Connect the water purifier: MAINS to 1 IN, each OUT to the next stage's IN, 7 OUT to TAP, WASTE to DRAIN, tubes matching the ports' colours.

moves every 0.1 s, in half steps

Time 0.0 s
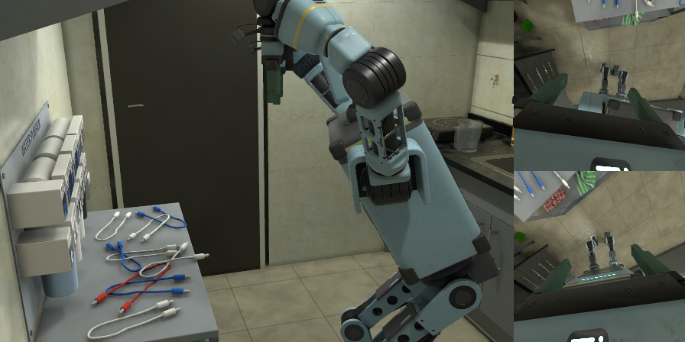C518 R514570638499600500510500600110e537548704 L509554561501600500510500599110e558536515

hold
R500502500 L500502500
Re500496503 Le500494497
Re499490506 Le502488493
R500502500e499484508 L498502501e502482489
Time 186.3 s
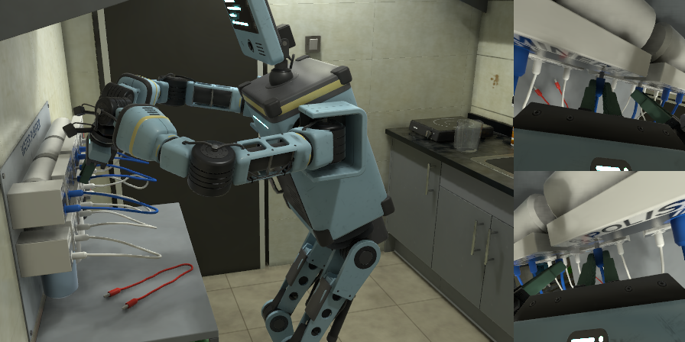C518 R380607595461582459477534591014e427570690 L386608572450585518476466591014e474584521

R476502495500500503500 L476500495
R470502493 L468500491499498506500
R467502492498502504500e500496487 L464500492
R460504490 L460500490499498508500
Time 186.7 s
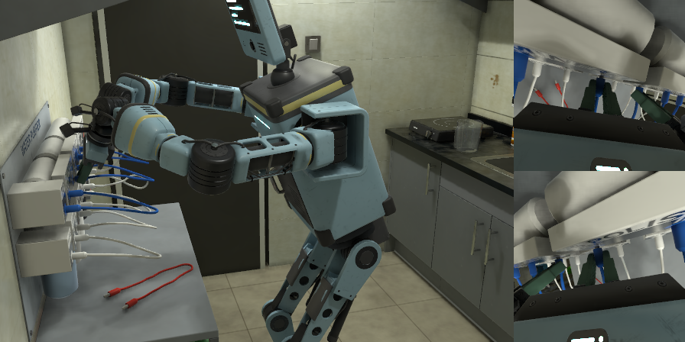C518 R378607594461583460477534591014e427570688 L385608572451585518476467591014e473584522

R456504488498502507500 L457502490
R459504488 L454502489
L456502491
R460504490
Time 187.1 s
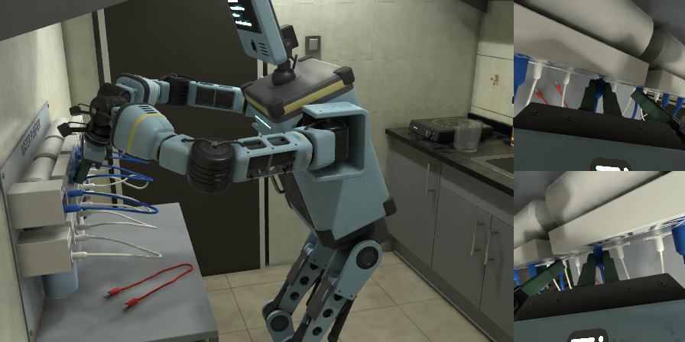C518 R377607594461583460477533592014e427570686 L383608571451585517475468591014e472584524

hold
R459504488495502506500
hold
hold
R464502492 L468502494
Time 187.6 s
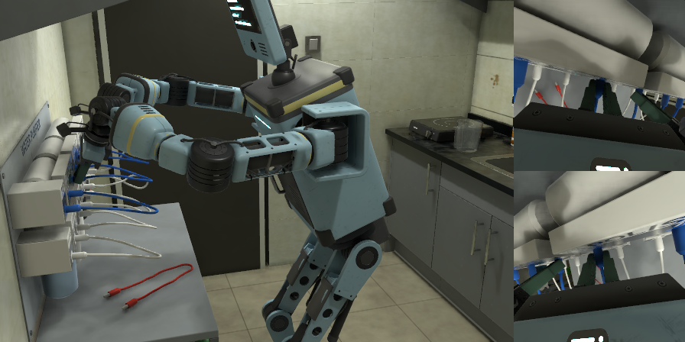C518 R377607594460583460477533591014e427570686 L383608571450585517476468591014e472584524

R472502493495500504500 L475502496503500508500
R482502496497500502500 L485502496502500506500
R492502499498500501500 L494502499502500503500
R500502500497500500500 L498502501501500502500
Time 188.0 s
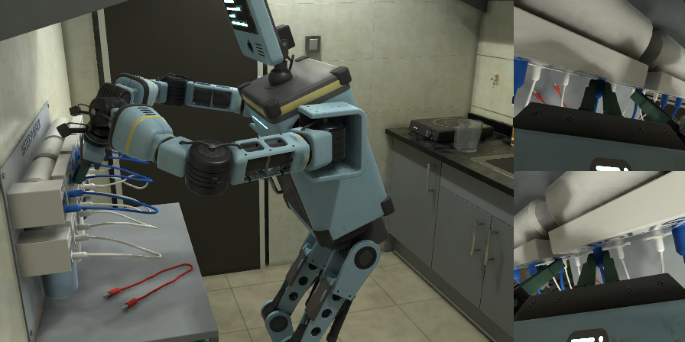C518 R377607594461582459476534591014e427570688 L383608571450584518476466591014e473585522

R504502502499500498500 L504502502e505494494
R506502501
L504500502502502499500
hold
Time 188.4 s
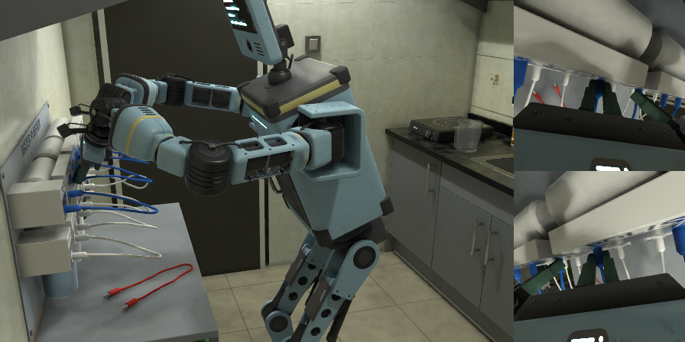C518 R377607594461582459476534591014e427570689 L383608571449584519477466591014e474584521

R507502502
hold
R503498500500500500500 L503498500500500500500
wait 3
R501500502 L501498502
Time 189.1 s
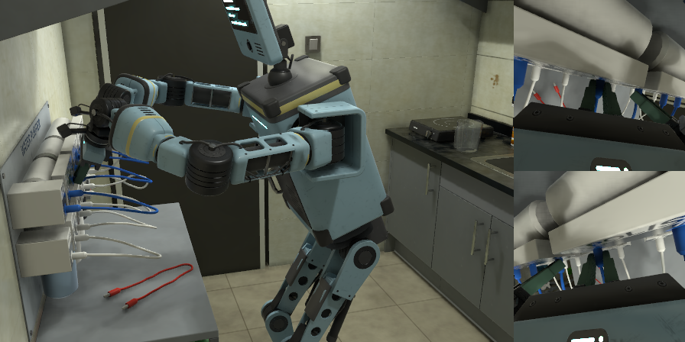C518 R377607594460582459476534591014e427570689 L383608571449584519477466591014e474584522

hold
hold
hold
R502500499500500500512 L502500499500500500511
hold
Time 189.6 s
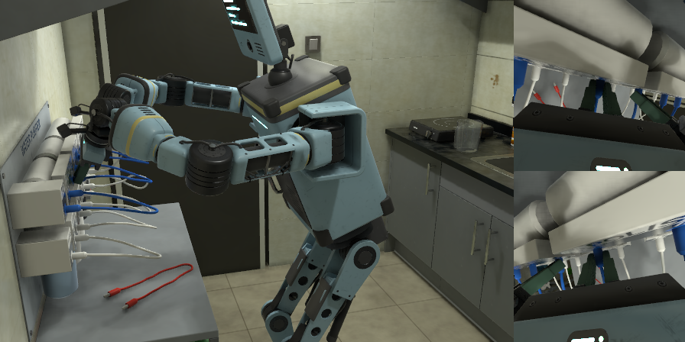C518 R377607594460582459476534591018e427570689 L383608571449584518477466591016e474584522

hold
L500500500
hold
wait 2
R502498503 L503500500
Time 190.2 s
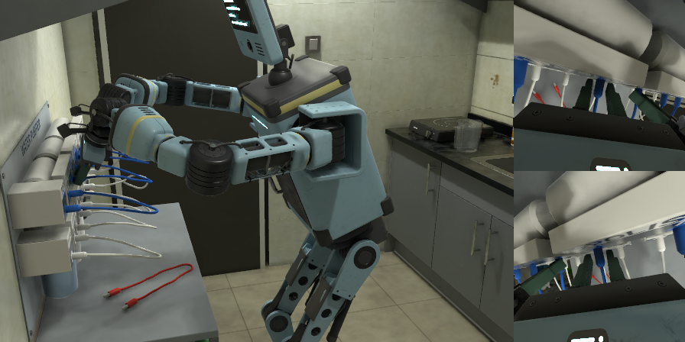C518 R378607594460582459476534591026e427570689 L383608571449584519477466591025e474584522

R507498502502500499500 L506498501
R512490506 L513490500499500498500
R518480511500500497500 L520480497
R534470525500504493500 L539470498
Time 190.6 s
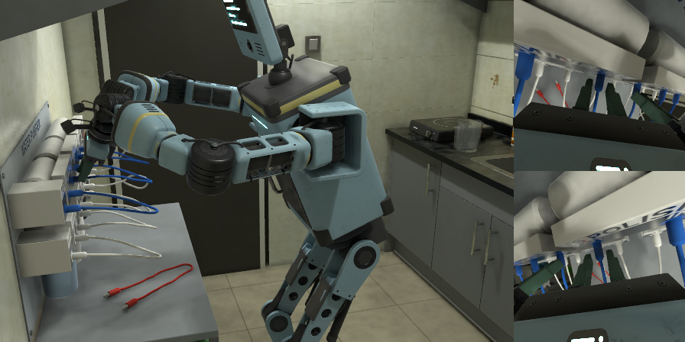C518 R381604596462583459477534591026e427569690 L387605571449584518476466591025e475583520

R554464535500508487500 L561464502
R575464544501514474500 L582464506500498500500
R594472549501522462500e508476544 L600474510499494498500e537484460
R608480554497528452500e509480548 L611484514495488496500
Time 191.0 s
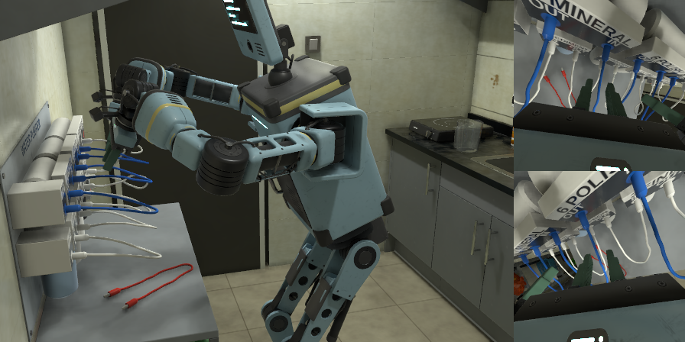C518 R398598606475590463497537593026e428564699 L406598572449585516473467591025e481580512

R618484557492532446500e510494563 L620490517492484496500
R619486556486532445500e511506572 L620494520491480494500
R619488556484532445500 L620498517491476494500
R604498552479532448500 L606512511491476494500
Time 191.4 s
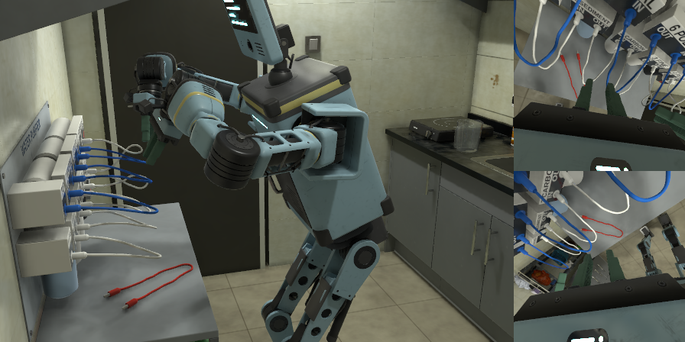C518 R423594618501590456534541584026e431565714 L431597576450586502459474587025e487576508

R582516549473532450500 L588536501490476493500e503486500
R550540550470530457500 L563564490488476491500e506486495
R520566550474524465500 L539588478491474492500e507508492
R497588552482518476500 L522608469491474492500e501538494
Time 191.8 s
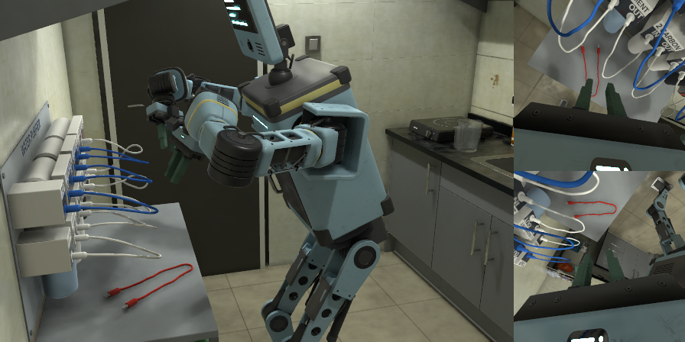C518 R432605629514577437562543566026e438578735 L444612573455588486442483579025e488575507

R481600552489510488500 L514618465491476492500e499554496
R477606552494504495500 L511620464491476492500e500560497
R476608555 L511620464491476492500e502562499
R477600552 L512620466493476490500e503560500
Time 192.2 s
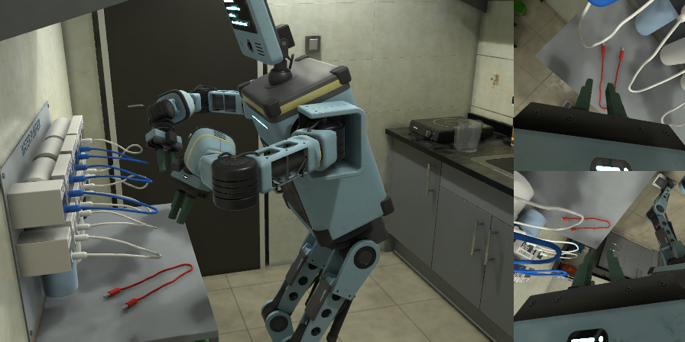C518 R427628641515573434565543562026e447589748 L446639565465590473427492568025e488587506

R479590546 L512622466493476490500e504562502
R484564535 L509618466494480492500e508558504
R490542523 L508618467495484494500e512556503
R494524512 L500608467495488496500e512548503
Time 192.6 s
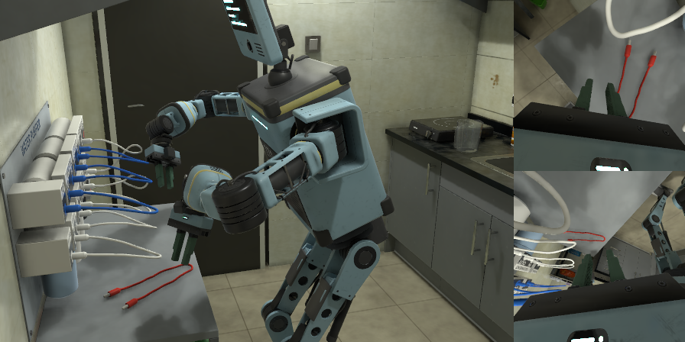C518 R424641647515574434565543563026e451594752 L448665558475590465418499557025e490600507

R498510504 L488590471498492497500e510538503
L469562476
L452538479
L437516480
